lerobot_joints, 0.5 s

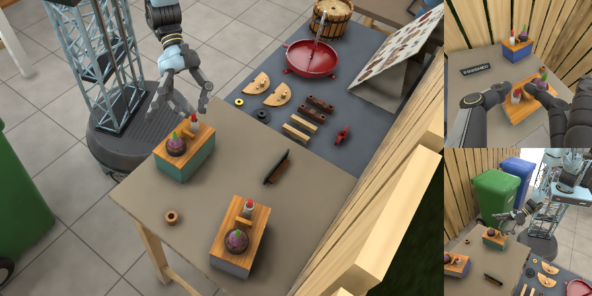R joints 36 39 -5 140 8 -57 91, 510 -443 178, 55 -66 -52, -75 -66 4, 23, tips 0 -24 176, 30 121 161, 0 22 178, -30 121 160. Torso joints 620. Camera 775 -1031 901, -17 55 -82, 95 32 2
{"j1.pos": 36.0, "j2.pos": 38.9, "j3.pos": -5.4, "j4.pos": 140.4, "j5.pos": 8.1, "j6.pos": -57.4, "j7.pos": 90.8, "grip.pos": 15, "thumb_x.pos": 0.0, "thumb_y.pos": -24.1, "thumb_z.pos": 176.0, "index_x.pos": 30.3, "index_y.pos": 120.6, "index_z.pos": 160.7, "middle_x.pos": 0.0, "middle_y.pos": 22.2, "middle_z.pos": 178.2, "ring_x.pos": -30.3, "ring_y.pos": 121.0, "ring_z.pos": 160.3, "t1.pos": 619.6}

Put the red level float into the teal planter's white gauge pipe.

{"j1.pos": 35.1, "j2.pos": 27.3, "j3.pos": -5.9, "j4.pos": 144.3, "j5.pos": 9.2, "j6.pos": -49.8, "j7.pos": 88.5, "grip.pos": 29, "thumb_x.pos": 0.0, "thumb_y.pos": -34.1, "thumb_z.pos": 176.0, "index_x.pos": 30.3, "index_y.pos": 125.6, "index_z.pos": 156.7, "middle_x.pos": 0.0, "middle_y.pos": 32.2, "middle_z.pos": 178.2, "ring_x.pos": -30.3, "ring_y.pos": 126.1, "ring_z.pos": 155.4, "t1.pos": 619.4}
